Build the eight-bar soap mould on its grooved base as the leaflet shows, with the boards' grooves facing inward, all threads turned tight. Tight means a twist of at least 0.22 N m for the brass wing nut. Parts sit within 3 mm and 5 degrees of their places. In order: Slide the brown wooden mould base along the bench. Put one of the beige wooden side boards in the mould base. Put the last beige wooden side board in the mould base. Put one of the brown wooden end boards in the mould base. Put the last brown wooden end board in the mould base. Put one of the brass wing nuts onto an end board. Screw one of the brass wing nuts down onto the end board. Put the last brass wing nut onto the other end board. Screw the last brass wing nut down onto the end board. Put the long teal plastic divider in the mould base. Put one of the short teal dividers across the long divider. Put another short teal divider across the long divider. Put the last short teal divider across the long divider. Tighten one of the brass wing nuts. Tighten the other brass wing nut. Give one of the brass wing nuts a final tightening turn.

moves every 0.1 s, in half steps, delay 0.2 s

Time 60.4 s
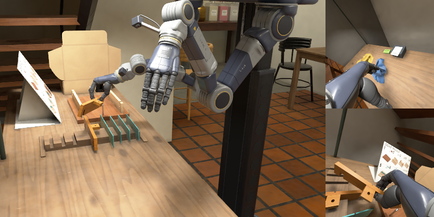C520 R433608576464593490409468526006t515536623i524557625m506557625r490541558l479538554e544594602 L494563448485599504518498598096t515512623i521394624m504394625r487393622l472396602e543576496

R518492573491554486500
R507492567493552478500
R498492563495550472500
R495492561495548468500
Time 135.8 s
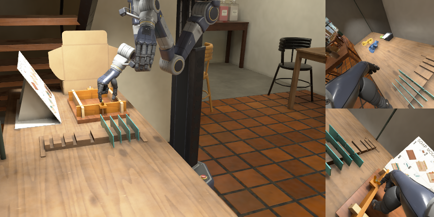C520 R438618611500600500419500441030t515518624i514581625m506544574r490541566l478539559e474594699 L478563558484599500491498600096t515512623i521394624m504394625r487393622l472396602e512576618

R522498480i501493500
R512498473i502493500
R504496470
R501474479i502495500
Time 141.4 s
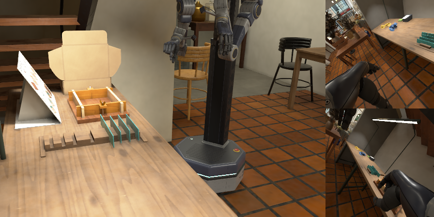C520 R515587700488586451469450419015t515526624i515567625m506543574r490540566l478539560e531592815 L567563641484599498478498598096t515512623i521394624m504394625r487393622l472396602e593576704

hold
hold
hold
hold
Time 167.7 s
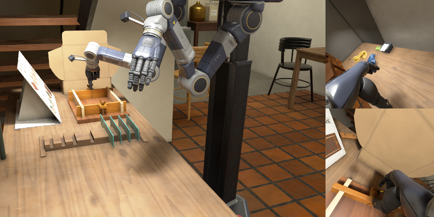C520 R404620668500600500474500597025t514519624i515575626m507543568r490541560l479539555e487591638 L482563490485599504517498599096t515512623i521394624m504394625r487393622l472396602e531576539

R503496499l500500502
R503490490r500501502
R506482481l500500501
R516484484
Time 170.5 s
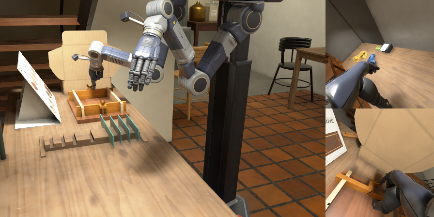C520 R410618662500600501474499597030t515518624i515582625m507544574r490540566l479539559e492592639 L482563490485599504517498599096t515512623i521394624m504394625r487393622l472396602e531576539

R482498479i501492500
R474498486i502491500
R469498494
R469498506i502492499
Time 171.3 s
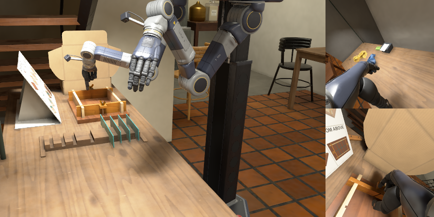C520 R402618659500600501474499597024t515518624i515569624m507544574r490540566l479539559e485590637 L482564490485599504517498599096t515512623i521394624m504394625r487393622l472396602e531576539

R517500527i500507501
R523500520i499508501
R531500510i499507501
R535498499i499506500
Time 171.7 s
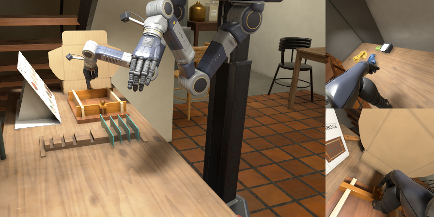C520 R403618665500600500474500597025t515518624i516572625m507544574r490540566l479539559e485590638 L482563490485599504517498599096t515512623i521394624m504394625r487393622l472396602e531576539

R534498489
R525498479i499501500
R515500472i499498500
R506500469i499496500
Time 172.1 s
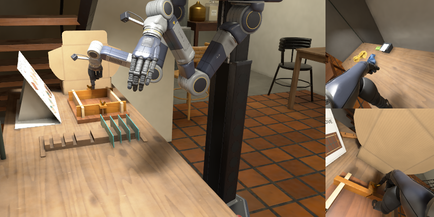C520 R409618664500600500474500597029t515518624i516580626m507544574r490540566l479539559e491592639 L481563490485599504517498599096t515512623i521394624m504394625r487393622l472396602e531576539

R497498469i499494499
R487498474i500493499
R477498480i501492499
R471498491i501493500
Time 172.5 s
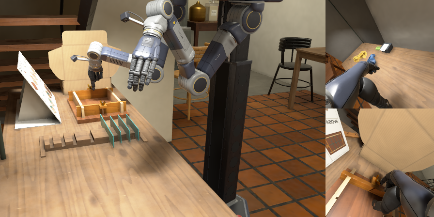C520 R410618659500600501474499597030t515518624i514581625m507544574r490540566l479539559e492592638 L482563490485599504517498599096t515512623i521394624m504394625r487393622l472396602e531576539

R469498503i502493500
R472498514
R478498524
R488500530i501502501
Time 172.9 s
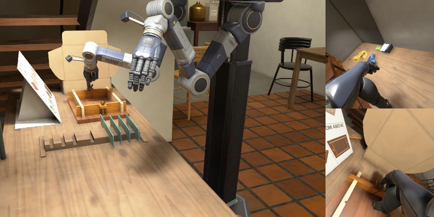C520 R404618658500600501474500597025t515518624i515571625m507544574r490540566l479539559e487590637 L482563490485599504517498599096t515512623i521394624m504394625r487393622l472396602e531576539

R501500532i501504501
R511500529i500506501
R521498525i499507501
R528498515i499507501
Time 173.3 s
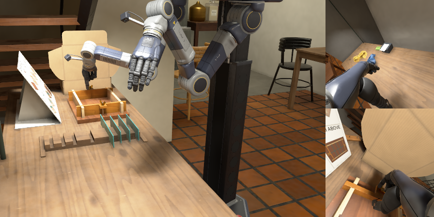C520 R402618663500600500474500597024t515518624i516569625m507544574r490540566l479539559e485590637 L482563490485599504517498599096t515512623i521394624m504394625r487393622l472396602e531576539

R534500505i499506500
R533500493i499505500
R528498481
R522498473i499500500
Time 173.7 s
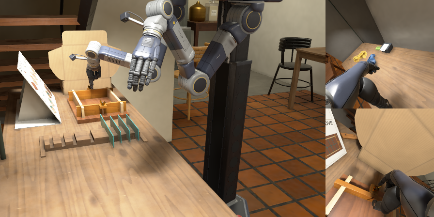C520 R407618666500600500474500597028t515518624i516578626m507544574r490540566l479539559e489591638 L481563490485599504517498599096t515512623i521394624m504394625r487393622l472396602e531576539

R512498470i499498500
R498500470i499495499
R488500471i499493499
R480498478i500492499
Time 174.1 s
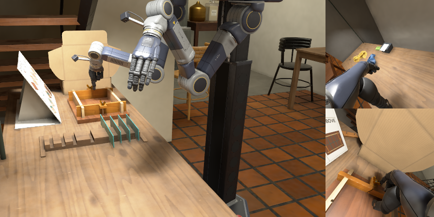C520 R410618660500600501474499597030t515518624i515582626m507544574r490540566l479539559e493592638 L482563490485599504517498599096t515512623i521394624m504394625r487393622l472396602e531576539

R474498486i501492500
R471498498i502492500
R470496509i502493500
R475498521i502497500
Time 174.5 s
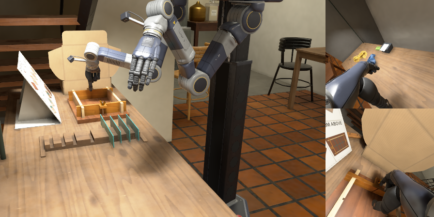C520 R406618657501600501475500597028t515518624i513577625m507544574r490540566l479539559e489591637 L482563490485599504517498599096t515512623i521394624m504394625r487393622l472396602e531576539

R486496526i501501500
R496476520i501503500
R499454511i500505501
R503462504i499506501
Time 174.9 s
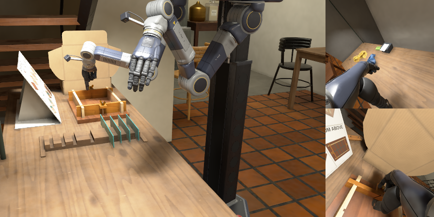C520 R402618660500600500474500597024t515518624i516569625m507544574r490540566l479539559e485590637 L482564490485599504517498599096t515512623i521394624m504394625r487393622l472396602e531576539

R503484499
hold
hold
hold
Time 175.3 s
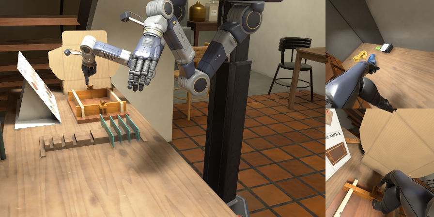C520 R402612661500600500474500597027t515518624i515575626m507544574r490540566l479539559e482589637 L482563490485599504517498599096t515512623i521394624m504394625r487393622l472396602e531576539

Rt500497501i500504501m499500503
Rt500489502i502513502m499502519
Rt500479500i504521500m498522540
Rt501477498i506520498m499546544
Rt501481497i506516497m501555528
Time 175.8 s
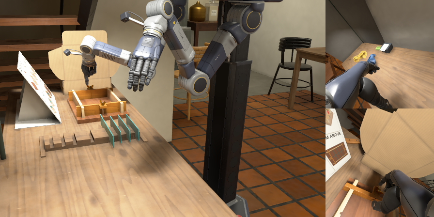C520 R401612661500600500474500597034t515513625i515582627m506543581r490540566l479539559e482589637 L482563490485599504517498599096t515512623i521394624m504394625r487393622l472396602e531576539

Ri505509498m502533509
Rm501520500
hold
Ri500501500
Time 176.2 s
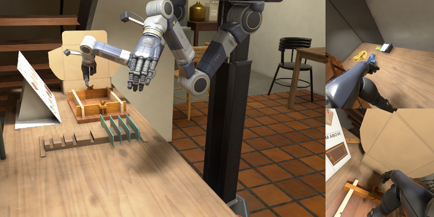C520 R401612661500600500474500597096t515489623i523604625m506597626r490540566l479539559e482589637 L482563490485599504517498599096t515512623i521394624m504394625r487393622l472396602e531576539

hold
hold
hold
R508486489500496504500t499509501i500497501m500496500
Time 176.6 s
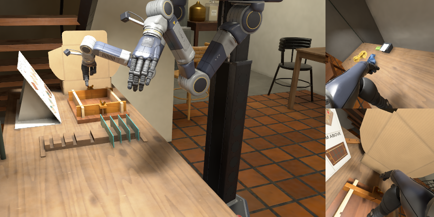C520 R402612661500600500474500597096t516487623i524606624m506606625r490540566l479539559e482589637 L482563490485599504517498599096t515512623i521394624m504394625r487393622l472396602e531576539

R516478475500488512500t499517501i500488501m500488500
R526484453500478521500t500516501m500487500
R534496434501470528500t500514500i500489500m500488500
R540502419502464533500t500514500i500489500m500488500
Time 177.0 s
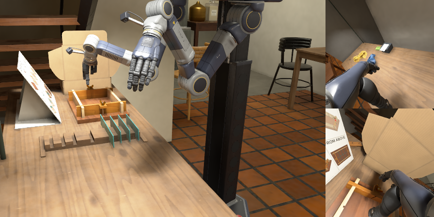C520 R403609657494600501468498595082t515500624i524597626m506598625r490540566l479539559e485590637 L481563490485599504517498599096t515512623i521394624m504394625r487393622l472396602e531576539

R543502412503462536500t500514500i500488500m500488500
R544502410502460538500t500514500i500489500m500488500
R545504409500458537500t500510500i500488500m500488500
R546504402501454532500t500508500i500488500m500488500
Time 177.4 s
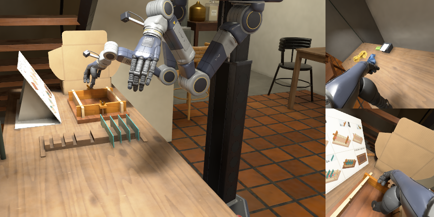C520 R410609639469595498446484582050t515517624i524583625m506582625r490540566l479539559e507595641 L482563490485599504517498599096t515512623i521394624m504394625r487393622l472396602e531576539

R547504398504452527500t500508500i500488500m500488500
R546504395507450520500t500508500i500488500m500489500
R545504392510448510500t501506498i500496499m500497499
R543504391513450500500t500501500i500497500m500498500
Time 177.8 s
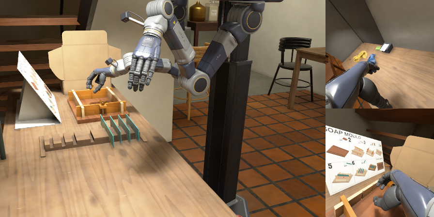C520 R420610617451586486426468559024t515529624i524568626m506567625r490540566l479539559e527594651 L482563490485599504517498599096t515512623i521394624m504394625r487393622l472396602e531576539

R542502393515450492500t500504499i499496499m500497499
R539500396520452484500t501515495i499490497m500491497r500500498l500501498
R536498401523454478500t500499500i500499500m501500500r500500501l501500500
R534500405525456475500t501506498i500497499m500497499r500500499l500500499
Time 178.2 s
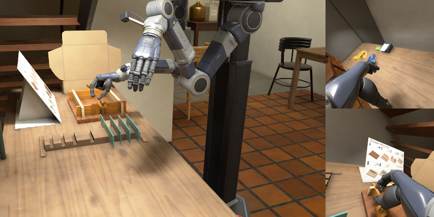C520 R429611593460589478409465523012t515534623i523561625m506562624r490540566l479539559e527593655 L482563490485599504517498599096t515512623i521394624m504394625r487393622l472396602e531576539

R532500408527458471500t499492503i501504502m500503502r500500501l500500501
R532498408527460471500t500502500i500499500m500498500r500500499l500500499
R533500411524460472500t499494502i500503501m500503501r500500501l500500501
R527510426521466475500m500501501
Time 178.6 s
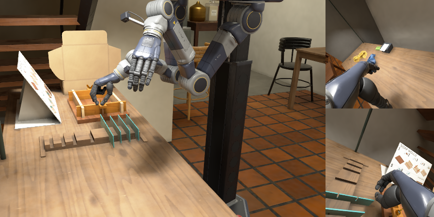C520 R437611572484598488402483487008t515537623i524559625m506560624r490540565l479539559e513595645 L482563490485599504517498599096t515512623i521394624m504394625r487393622l472396602e531576539

R522522443517474482500
R513532468509486491500
R506534489502496496500
R502522501
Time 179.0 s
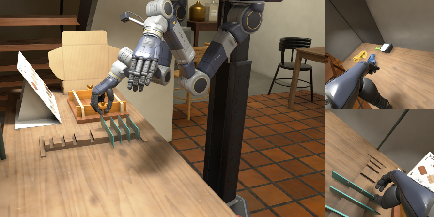C520 R442615557502600501407502463013t515533624i523561625m506561625r490540566l478539560e499593632 L482564490485599504517498599096t515512623i521394624m504394625r487393622l472396602e531576539

hold
hold
hold
hold
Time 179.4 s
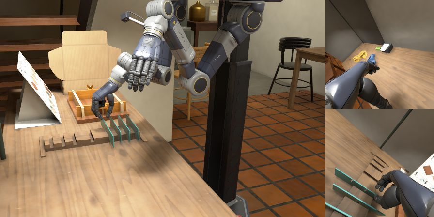C520 R443619556503600501407503463013t515533624i523561625m506561625r490540566l478539560e499593632 L482563490485599504517498599096t515512623i521394624m504394625r487393622l472396602e531576539

hold
R502506501
R504514502
R503520504
R503522504
R502520501
